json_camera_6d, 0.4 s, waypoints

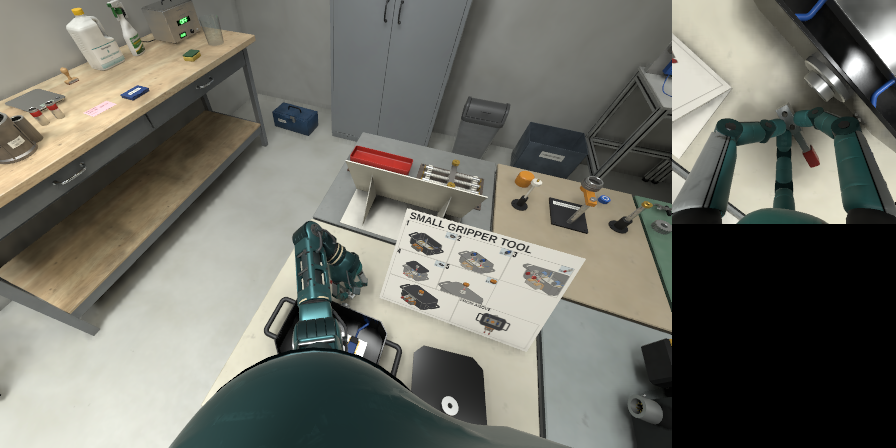R 42 196 839, 18 71 68, -97 1 25, 8, tips 0 -6 144, 19 11 150, -8 4 146. Base. Head -12 52. Camera 824, 0 -62 -79
{"arm": {"position": [0.042, 0.196, 0.839], "rotation": [-0.170, 0.705, -0.689, -0.969, 0.008, 0.247], "gripper": 0.008, "thumb": [0.000, -0.006, 0.144], "index": [0.019, 0.011, 0.150], "middle": [-0.008, 0.004, 0.146]}, "base": [0.000, 0.000, 0.000], "head": [-0.210, 0.907]}

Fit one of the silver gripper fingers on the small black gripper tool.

{"arm": {"position": [0.037, 0.137, 0.769], "rotation": [-0.053, 0.754, -0.655, -0.978, 0.092, 0.185], "gripper": 0.010, "thumb": [0.000, 0.004, 0.137], "index": [-0.015, -0.009, 0.124], "middle": [0.015, -0.009, 0.126]}, "base": [0.000, 0.000, 0.000], "head": [-0.213, 0.909]}
